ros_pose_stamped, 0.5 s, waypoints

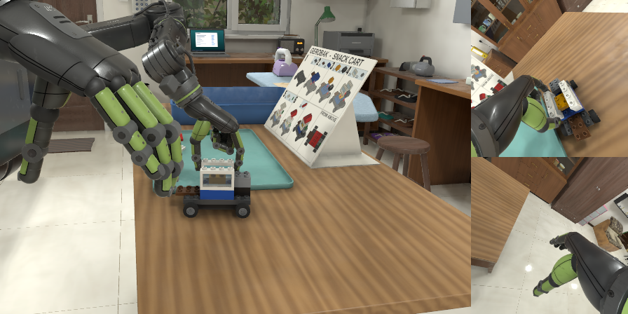R 400 -423 1046, 1 0 -100, 100 0 1, 96, tips 15 -12 123, 21 106 124, 4 106 125, -13 107 122, -28 104 102. L 461 80 882, -2 0 -100, -100 -8 2, 37, tips 15 -12 124, 16 -83 125, 6 -45 63, -10 -43 56, -22 -41 51. Base. Camera 528 -783 1180, -4 95 -31, 100 4 2
right_pose: {position: {x: 0.4003, y: -0.4232, z: 1.0465}, orientation: {x: 0.707, y: 0.707, z: 0.003, w: 0.004}}
right_gripper: {position: 0.0960}
right_thumb: {thumb_x: 0.0150, thumb_y: -0.0120, thumb_z: 0.1231}
right_index: {index_x: 0.0211, index_y: 0.1056, index_z: 0.1242}
right_middle: {middle_x: 0.0040, middle_y: 0.1063, middle_z: 0.1253}
right_ring: {ring_x: -0.0125, ring_y: 0.1067, ring_z: 0.1216}
right_little: {little_x: -0.0281, little_y: 0.1044, little_z: 0.1022}
left_pose: {position: {x: 0.4605, y: 0.0796, z: 0.8820}, orientation: {x: 0.736, y: -0.677, z: -0.005, w: 0.007}}
left_gripper: {position: 0.0373}
left_thumb: {thumb_x: 0.0147, thumb_y: -0.0118, thumb_z: 0.1241}
left_index: {index_x: 0.0165, index_y: -0.0832, index_z: 0.1250}
left_middle: {middle_x: 0.0061, middle_y: -0.0448, middle_z: 0.0626}
left_ring: {ring_x: -0.0098, ring_y: -0.0428, ring_z: 0.0559}
left_little: {little_x: -0.0218, little_y: -0.0414, little_z: 0.0511}
base: {forward: 0.0000, left: 0.0000, turn_left: 0.000}

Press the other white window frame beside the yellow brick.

right_pose: {position: {x: 0.4005, y: -0.4233, z: 1.0465}, orientation: {x: 0.707, y: 0.707, z: -0.001, w: 0.000}}
right_thumb: {thumb_x: 0.0149, thumb_y: -0.0120, thumb_z: 0.1231}
left_pose: {position: {x: 0.4583, y: 0.0796, z: 0.8728}, orientation: {x: 0.734, y: -0.679, z: 0.013, w: -0.013}}
left_gripper: {position: 0.0226}
left_thumb: {thumb_x: 0.0183, thumb_y: -0.0534, thumb_z: 0.1123}
left_index: {index_x: 0.0200, index_y: -0.0403, index_z: 0.1124}
left_middle: {middle_x: 0.0061, middle_y: -0.0448, middle_z: 0.0627}
left_ring: {ring_x: -0.0101, ring_y: -0.0433, ring_z: 0.0555}
left_little: {little_x: -0.0212, little_y: -0.0408, little_z: 0.0514}
base: {forward: 0.0002, left: 0.0001, turn_left: -0.001}
